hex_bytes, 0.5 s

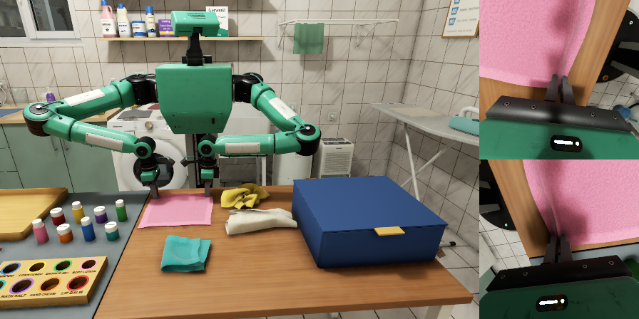R -342 575 994, 8 100 1, 7 0 -100, 6. L -135 575 1009, -6 100 0, -7 -1 100, 6. Base. Camera 1391, 0 39 92, 100 0 0

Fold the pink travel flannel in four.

8068078068008087FAF687FF7FC802802808804F66800800800
